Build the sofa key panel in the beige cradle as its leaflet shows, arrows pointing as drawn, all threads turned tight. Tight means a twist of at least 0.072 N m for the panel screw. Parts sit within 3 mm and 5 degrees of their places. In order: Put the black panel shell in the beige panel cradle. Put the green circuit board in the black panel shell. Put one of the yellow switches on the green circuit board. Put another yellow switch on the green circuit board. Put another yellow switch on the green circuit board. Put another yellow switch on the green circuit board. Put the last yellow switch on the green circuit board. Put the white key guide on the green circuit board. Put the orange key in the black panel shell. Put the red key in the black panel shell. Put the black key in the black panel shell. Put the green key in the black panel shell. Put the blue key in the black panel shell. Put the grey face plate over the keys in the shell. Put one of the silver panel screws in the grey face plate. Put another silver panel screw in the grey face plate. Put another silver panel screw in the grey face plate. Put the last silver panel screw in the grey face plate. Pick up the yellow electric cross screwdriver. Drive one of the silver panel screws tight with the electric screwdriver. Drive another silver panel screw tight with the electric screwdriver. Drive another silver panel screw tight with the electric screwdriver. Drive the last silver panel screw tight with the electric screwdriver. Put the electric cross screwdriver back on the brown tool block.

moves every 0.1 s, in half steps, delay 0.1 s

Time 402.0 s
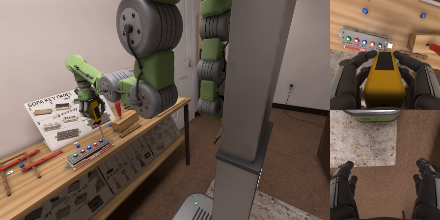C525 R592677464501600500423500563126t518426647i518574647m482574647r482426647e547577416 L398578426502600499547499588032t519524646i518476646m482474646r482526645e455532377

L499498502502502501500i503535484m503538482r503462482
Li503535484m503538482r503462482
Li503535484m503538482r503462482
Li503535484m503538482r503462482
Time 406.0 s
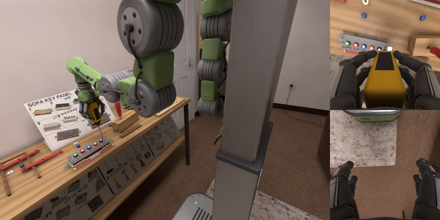C525 R592678464500600500423500563126t518426647i518574647m482574647r482426647e547577416 L398580427501600500548500588031t519524646i518476646m482475645r482526645e455533378

Li503535484m503537483r503462483
L502518496i503535484m503537483r503462483
Li503535484m503537483r503462483
Li503535484m503537483r503462483
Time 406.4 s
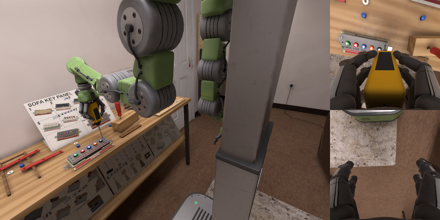C525 R592678464500600500423500563126t518426647i518574647m482574647r482426647e547577416 L398581427501600500548500588032t519524646i518476646m482475645r482526645e455534378

Li503535483m503537482r503462482
Li503535484m503537483r503462483
Li503535484m503537482r503463483
L504516497i503536484m503537483r503463483
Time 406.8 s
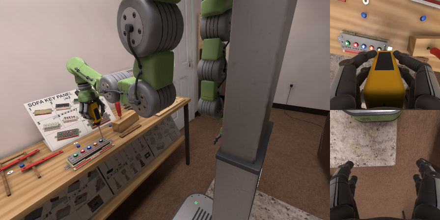C525 R592678464500600500423500563126t518426647i518574647m482574647r482426647e547577416 L398581427501600500547500588032t519523646i518476646m482475645r482526645e455534378

Li503536484m503537483r503462483
Li503536484m503536483r503462483
L502518496i503536484m503536483r503462483
Li503536484m503536483r503462483
L502516496i503536484m503536483r503462483
Li503536484m503537483r503462483
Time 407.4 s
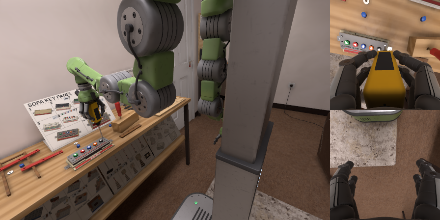C525 R592678464500600500423500563126t518426647i518574647m482574647r482426647e547577416 L398581427501600500546500589031t519523646i518476646m482475645r482526645e455534378

Li503536484m503537483r503462483
Li503535484m503536483r503462483
Li503535484m503536483r503462483
Li503535484m503536483r503462483
L502514496498498499500i503536484m503536483r503462483
L502512496498492499500i503535484m503537483r503462483
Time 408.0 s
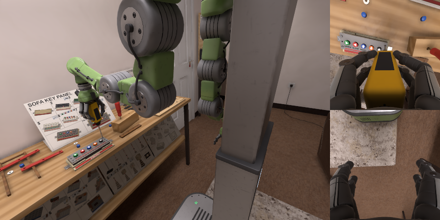C525 R592678464500600500423500563126t518426647i518574647m482574647r482426647e547577416 L398581427501600499545500589031t519524646i518476646m482475645r482526645e455534378

L502510496500488500500i503535484m503537483r503462482
L502506496500488500500i503535484m503537483r503462482
L502502496500492500500i503535484m503537483r503462482
L501498498500496500500i503535484m503537483r503462482
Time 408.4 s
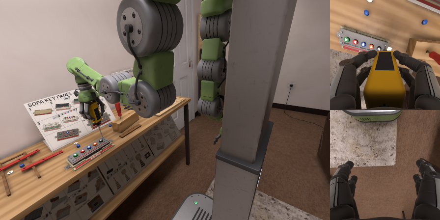C525 R592678464500600500423500563126t518426647i518574647m482574647r482426647e547577416 L398581426501600499538500592031t519524646i518476646m482475645r482526645e455534377

L501492498i503535484m503537483r503462482
L501478498500498500500i503535484m503538482r503462482
L501452498i503535484m503538482r503462482
L498438504500496500500i503535484m503538482r503462482
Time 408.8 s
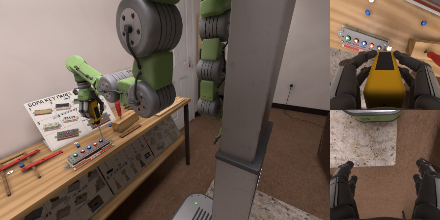C525 R592677464501600500423500563126t518426647i518574647m482574647r482426647e547577416 L398576426501600499537500593031t519524646i518476646m482475645r482526645e455531378

L488444521500486500500i503535483m503537482r503462482
L475454539500472500500i503535483m503537482r503462482
L464452558500458500500i503535484m503538482r503462482
L464444573500450500500i503535484m503538482r503462482
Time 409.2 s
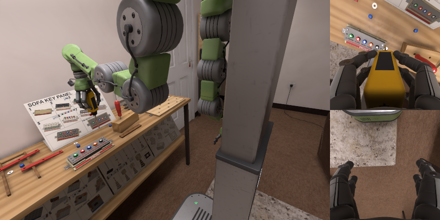C525 R592677464500600500423500563126t518426647i518574647m482574647r482426647e547577416 L393564434501600499518501598031t519524646i518476646m482475645r482526645e448523385

L474440589500444500500i503535484m503538482r503462482
L491444600500440500500i503535484m503538482r503462482
L518456603502438501500i503535484m503538482r503462482
L544472604501438503500i503535484m503538482r503462482
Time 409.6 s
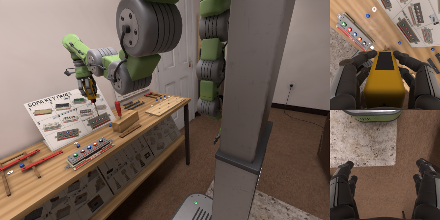C525 R592677464501600500423500563126t518426647i518574647m482574647r482426647e547577416 L390554455502600499476502597031t519524646i518476646m482475645r482526645e441511400

L569496594501440503500i503535484m503538482r503462482
L585516582502440501500i503535484m503538482r503462482
L590536562502442501500i503535484m503538482r503462482
L589542546502444501500i503535484m503538482r503462482
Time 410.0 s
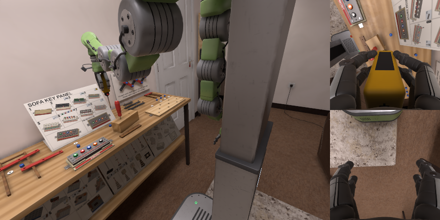C525 R592678464500600500423500563126t518426647i518574647m482574647r482426647e547577416 L407556473501600500437501577031t519524646i518476646m482475645r482526645e448514411

L581546529503450499500i503535484m503538482r503462482
L569542521503458499500i503535484m503538482r503462482
L558538514500466500500i503535484m503538482r503462482
L549532509500474500500i503535484m503538482r503462482
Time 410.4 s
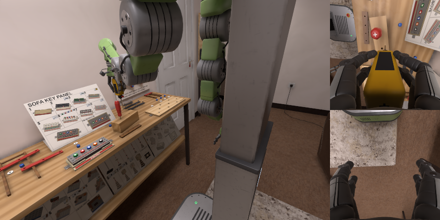C525 R592678464500600500423500563126t518426647i518574647m482574647r482426647e547577416 L421564478501600501417501555031t519524646i518476646m482475646r482526645e455523412

L536524508i503535483m503538482r503462482
L526518506i503535483m503538482r503462482
L513508501i503535484m503538482r503462482
Li503535484m503538482r503462482
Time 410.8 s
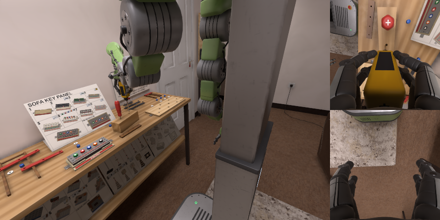C525 R592678464500600500423500563126t518426647i518574647m482574647r482426647e547577416 L428569480501600501412501548031t519524646i518476646m482475646r482526645e459528412

Li503535484m503538482r503462482
Li503535483m503538482r503462482
Li503535483m503538482r503462482
Li503535484m503538482r503462482
Li503535484m503538482r503462482
Li503535484m503538482r503462482
Li503535483m503538482r503462482
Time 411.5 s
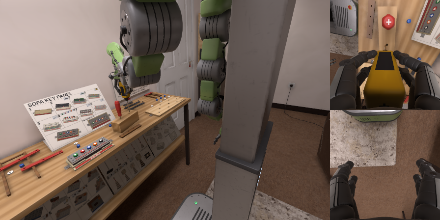C525 R592678464500600500423500563126t518426647i518574647m482574647r482426647e547577416 L428569480501600501412501548031t519524646i518476646m482475645r482526645e460529412

Li503535483m503538482r503462482
Li503535484m503538482r503462482
Li503535484m503538482r503462482
L496502498i503535484m503538482r503462482
L491510500i503535483m503538482r503462482
L493514501502500501500i503535483m503538482r503462482
L496518500i503535484m503538482r503462482
L500522500i503535484m503538482r503462482
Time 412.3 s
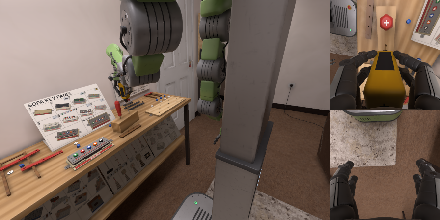C525 R592678464500600500423500563126t518426647i518574647m482574647r482426647e547577416 L426571480501600501412500548031t519524646i518476646m482475645r482526645e459530412

L501528498i503535484m503538482r503462482
L501536498i503535483m503538482r503462482
L499544497i503535483m503538482r503462482
L501544498i503535484m503538482r503462482
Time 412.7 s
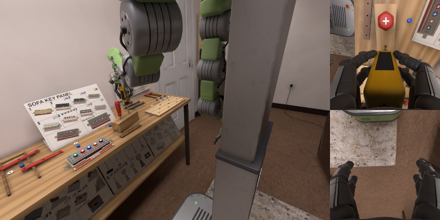C525 R592678464500600500423500563126t518426647i518574647m482574647r482426647e547577416 L426578481501600501412500548031t519524646i518476646m482475646r482526645e460533411

L501540498i503535484m503538482r503462482
L501532498i503535484m503538482r503462482
L499522497i503535483m503538482r503462482
L502512496i503535483m503538482r503462482
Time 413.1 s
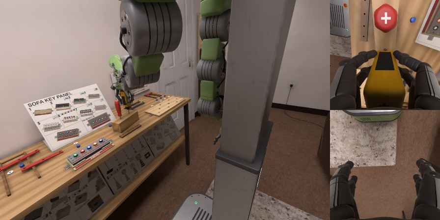C525 R592678464500600500423500563126t518426647i518574647m482574647r482426647e547577416 L426586481501600501412500548031t519524646i518476646m482475646r482526645e460535411

Li503535484m503538482r503462482
L501500498i503535484m503538482r503462482
Li503535484m503538482r503462482
L499500497t499478492i503532486m503535485r503465485
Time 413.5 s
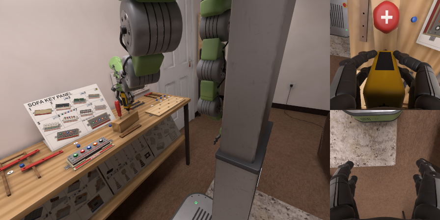C525 R592678464500600500423500563126t518426647i518574647m482574647r482426647e547577416 L426587481501600502412500548031t519524646i518476646m482475646r482526645e460536410

Lt499490497i502515495m502517495r502483495
Lt500501500i500500501m500500501r500500501
L501500498i500499500m500499500r500501500
Lt500501500i500499500m500499500r500501500
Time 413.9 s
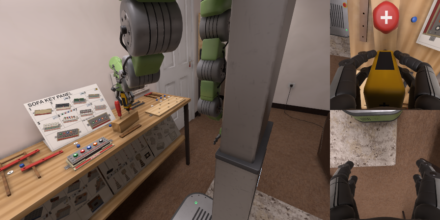C525 R592678464500600500423500563126t518426647i518574647m482574647r482426647e547577416 L426587481501600502412500548035t519526646i518475647m482473646r482527646e460536410

Lt500501499i500499499m500499499r500501499
Lt500503500i500497500m500497500r500503500
Lt500511500i500488500m500489500r500510500
Lt500513500i500486500m500488500r500513500
Lt500510500i500489500m500491500r500509500
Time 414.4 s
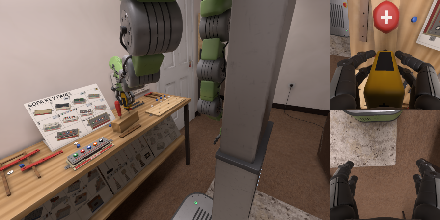C525 R592678464500600500423500563126t518426647i518574647m482574647r482426647e547577416 L426587481501600501412500548043t519530646i518471646m482469646r482531646e460535411

Li500495500
hold
hold
L499484497
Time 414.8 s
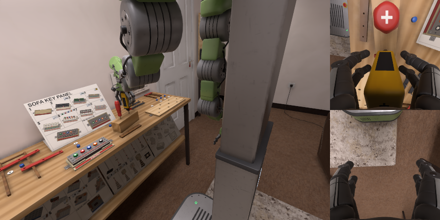C525 R592678464500600500423500563126t518426647i518574647m482574647r482426647e547577416 L426587480501600501412500548063t519540646i518460646m482461646r482540646e460535411

L499456497
L501428498
L501412498
L501406498
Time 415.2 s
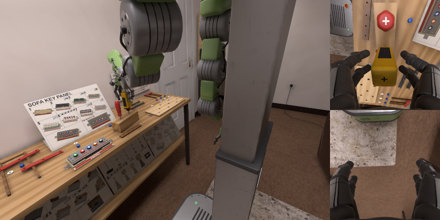C525 R592678464500600500423500563126t518426647i518574647m482574647r482426647e547577416 L426573481501600502412500548063t519540646i518460646m482461646r482540646e459531412

L499406497
L499412497
Re495498491 L499424497e496418509
Re493498492 L502440496e498420504
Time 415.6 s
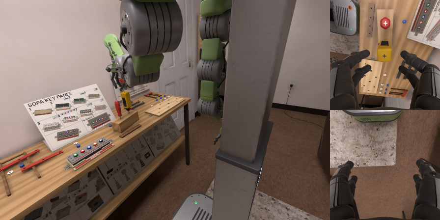C525 R592678464500600500423500563126t518426647i518574647m482574647r482426647e547577416 L426555481501600502412500548063t519540646i518460646m482461646r482540646e458519414

Re495498491 L502450496e499430502
L502468496e497452505
Le497472505
hold
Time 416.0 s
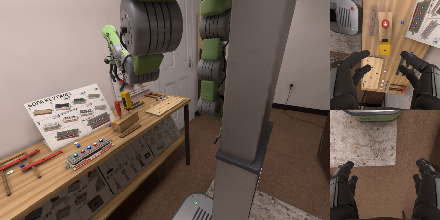C525 R592678464500600500423500563126t518426647i518574647m482574647r482426647e547577416 L426547480501600502412500548063t519540646i518460646m482461646r482540646e458511413

L499504497
hold
hold
hold
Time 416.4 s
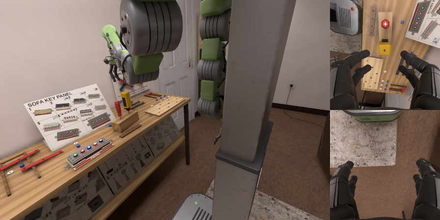C525 R592678464500600500423500563126t518426647i518574647m482574647r482426647e547577416 L426547480501600501412500548063t519540646i518460646m482461646r482540646e458511413

hold
hold
hold
hold
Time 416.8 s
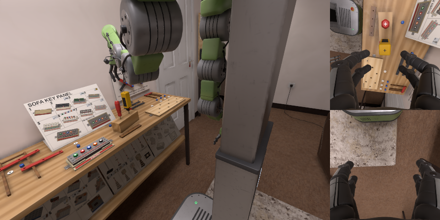C525 R592678464500600500423500563126t518426647i518574647m482574647r482426647e547577416 L426547480501600501412500548063t519540646i518460646m482461646r482540646e458511413

hold
hold
hold
hold
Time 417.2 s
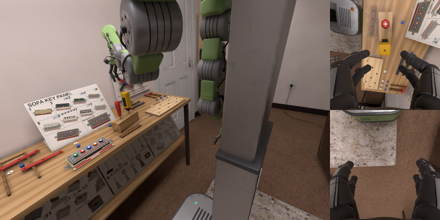C525 R592678464500600500423500563126t518426647i518574647m482574647r482426647e547577416 L426547480501600501412500548063t519540646i518460646m482461646r482540646e458511413

done
